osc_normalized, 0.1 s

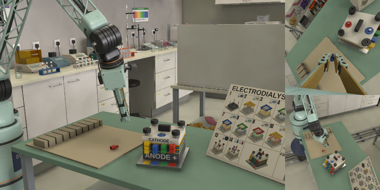R 726 -191 1003, 9 36 -93, 19 -92 -34, 16. Base. Camera 1005 -1465 1397, -15 96 -23, 99 15 -3

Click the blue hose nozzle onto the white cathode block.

[0.043, -0.014, 0.039, 0.044, -0.073, 0.071, 1.00, 0.000, 0.000, 0.000]
